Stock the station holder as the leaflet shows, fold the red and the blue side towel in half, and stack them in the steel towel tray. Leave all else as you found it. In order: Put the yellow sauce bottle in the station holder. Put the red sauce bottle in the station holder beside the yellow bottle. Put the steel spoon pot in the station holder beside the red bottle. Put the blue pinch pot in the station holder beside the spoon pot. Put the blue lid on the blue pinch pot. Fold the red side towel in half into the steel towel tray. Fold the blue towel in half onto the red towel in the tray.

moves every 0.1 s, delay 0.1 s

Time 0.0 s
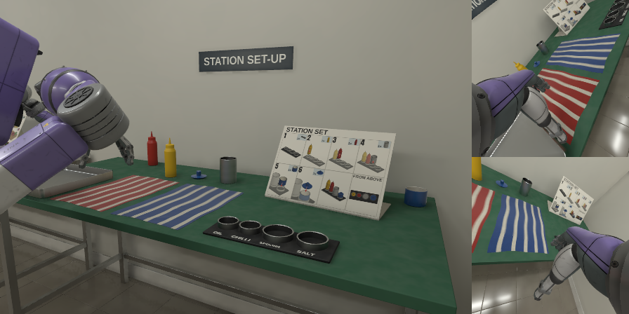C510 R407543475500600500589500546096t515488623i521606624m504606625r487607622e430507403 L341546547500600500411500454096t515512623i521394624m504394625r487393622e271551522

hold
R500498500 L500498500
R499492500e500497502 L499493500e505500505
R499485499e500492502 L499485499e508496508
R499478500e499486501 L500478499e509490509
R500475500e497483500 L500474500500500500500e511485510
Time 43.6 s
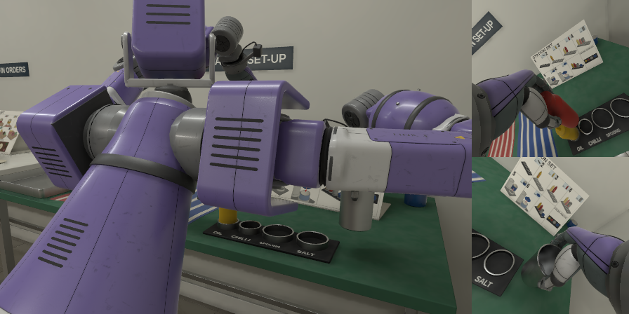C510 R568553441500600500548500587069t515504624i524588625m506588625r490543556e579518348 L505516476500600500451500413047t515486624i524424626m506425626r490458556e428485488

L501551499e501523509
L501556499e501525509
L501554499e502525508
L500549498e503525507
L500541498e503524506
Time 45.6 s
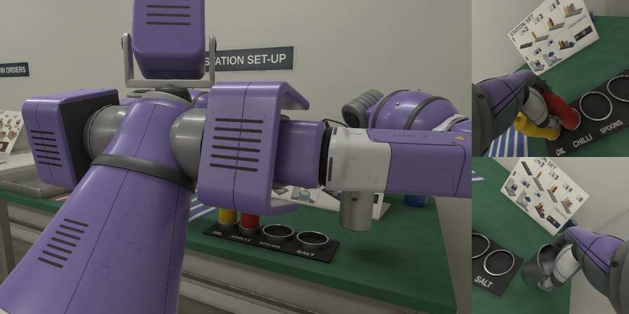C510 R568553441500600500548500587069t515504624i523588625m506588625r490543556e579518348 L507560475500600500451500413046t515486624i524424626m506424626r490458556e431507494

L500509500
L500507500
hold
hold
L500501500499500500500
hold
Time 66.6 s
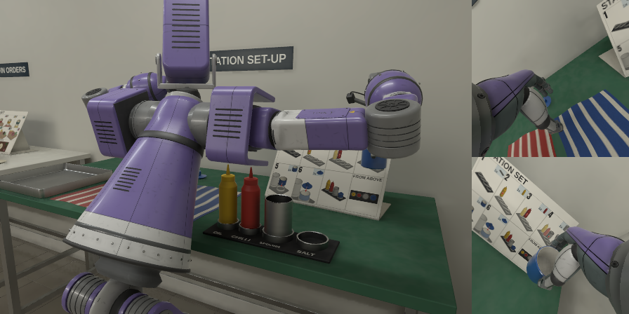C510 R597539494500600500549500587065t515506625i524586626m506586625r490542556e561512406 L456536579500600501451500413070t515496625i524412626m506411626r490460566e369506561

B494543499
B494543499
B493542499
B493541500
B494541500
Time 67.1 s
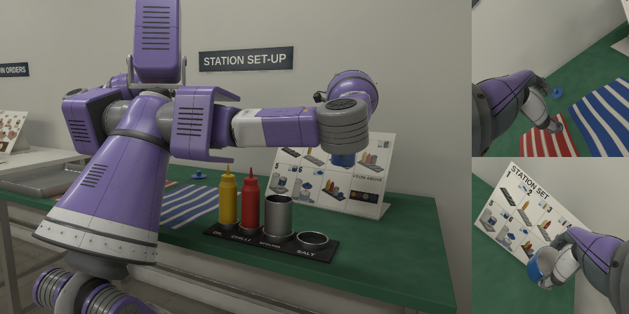C510 R577539502500600500549500587065t515506625i524586626m506586625r490542556e541512413 L436537587500600500450500413070t515496625i524412626m506411626r490460566e348506569

B494541500
B494539499
B494537499
B495536499
B495535500
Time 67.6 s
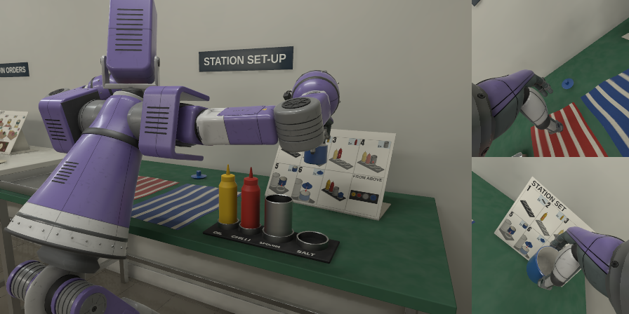C510 R558539509500600500549500587065t515506625i524586626m506586625r490542556e522512420 L418536594500600501450500413070t515496625i524412626m506411626r490460566e330506576

B495533500
B495532500
B495529499
B496527500
B496525500
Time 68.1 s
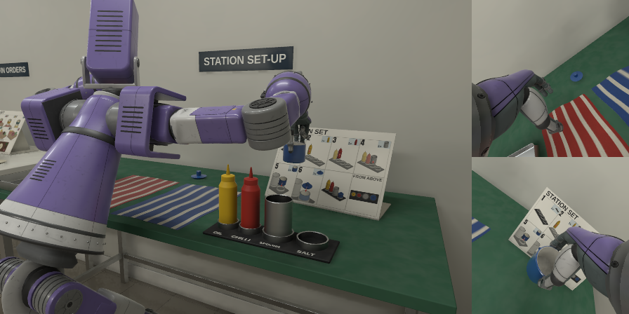C510 R542539514500600500549500587065t515506625i524586626m506586625r490542556e507512426 L402536600500600500450500413070t515496625i524412626m506411626r490460566e315506582

B497523500
B497520499
B497517500
B498514500
B498511500
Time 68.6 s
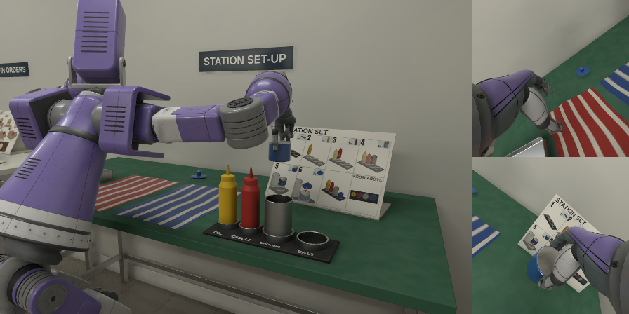C510 R532539518500600500549500587065t515506625i524586626m506586625r490542556e497512430 L392536604500600500450500413070t515496625i524412626m506411626r490460566e306506586

B499509500
B499506500
B500504500
hold
hold
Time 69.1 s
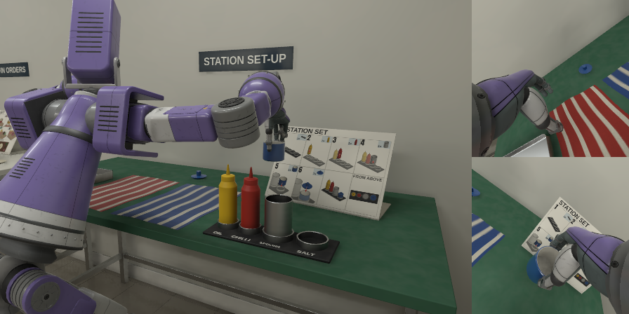C510 R529539520500600500549500587065t515506625i524586626m506586625r490542556e495512431 L389536605500600500450500413070t515496625i524412626m506411626r490460566e303506587

hold
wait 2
R502501495
R504502489
R508504478
R511506469
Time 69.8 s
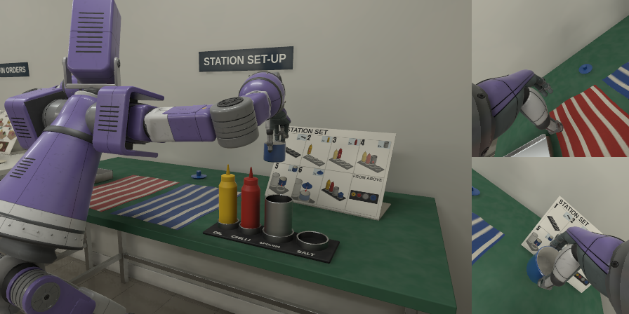C510 R530540517500600500549500587065t515506625i524586626m506586625r490542556e492511427 L389536605500600500450500413070t515496625i524412626m506411626r490460566e303506587

R515508459
R518510453
R520510448
R519510449e479503479
R519510449
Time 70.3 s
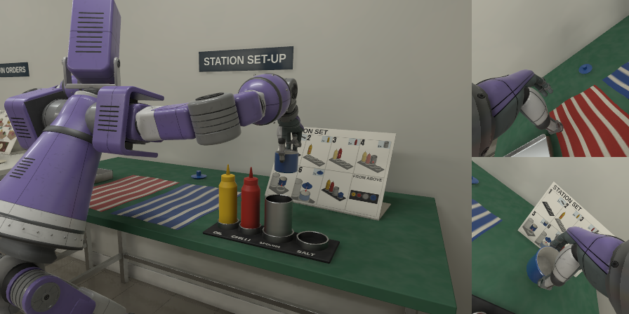C510 R538544494500600500549500587065t515506625i524586626m506586625r490542556e480509415 L389536605500600500450500413070t515496625i524412626m506411626r490460566e303506587

R518511450
R516510454
R513509460
R509513468
R504520474
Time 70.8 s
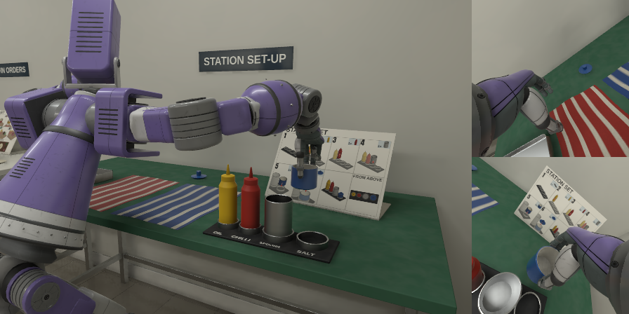C510 R545550470500600500549500587065t515506625i524586626m506586625r490542556e473511409 L389536605500600500450500413070t515496625i524412626m506411626r490460566e303506587

R502529475
R501536472
R501537472
R501532477
R501522484
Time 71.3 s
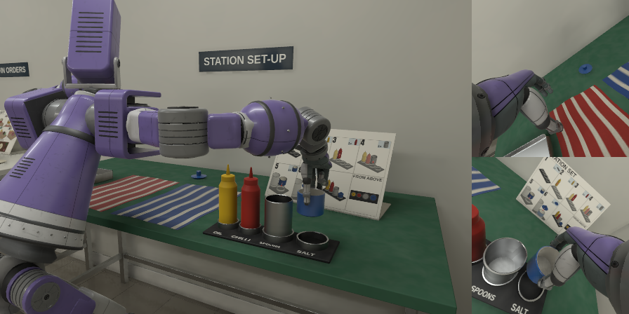C510 R546566457500600500549500587065t515506625i524586626m506586625r490542556e468515406 L389536605500600500450500413070t515496625i524412626m506411626r490460566e303506587

R500513490
R500506495
hold
R500500500
hold
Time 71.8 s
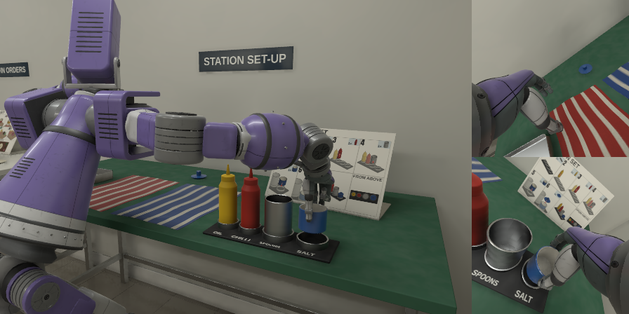C510 R546571453500600500549500587065t515506625i524586626m506586625r490542556e468517406 L389536605500600501450500413070t515496625i524412626m506411626r490460566e303506587

hold
R500504499
R501508499
R501512499
R501513500e501507501
R500513500e502508501
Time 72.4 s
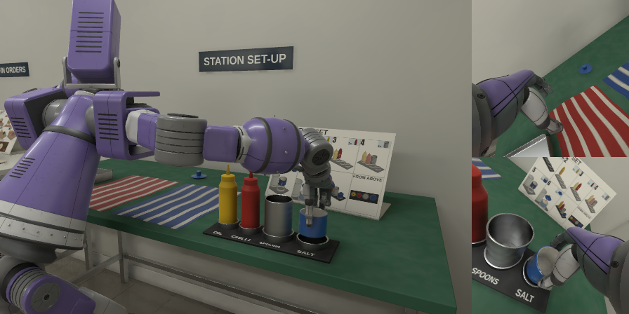C510 R546576453500600500549500587065t515506625i524586626m506586625r490542556e468518406 L389536605500600500450500413070t515496625i524412626m506411626r490460566e303507587

R500512500
R500510500
R500510500
R499511500
R498511500
